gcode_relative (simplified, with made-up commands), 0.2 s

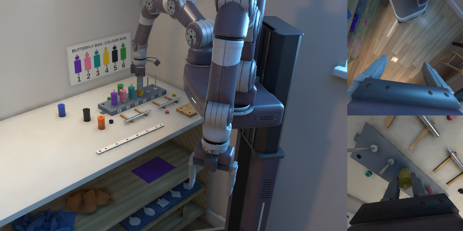R 249 -600 882, 0 0 -100, 8 100 0, 32. L 182 402 1039, 0 -1 -100, -87 50 0, 94. Base. Camera 471 1184 1704, -19 -85 -48, -98 20 4

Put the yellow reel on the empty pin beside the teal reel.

T1 G91 G1 X0.0 Y0.0 Z0.0 A0.0 B0.0 C0.0 S47.5
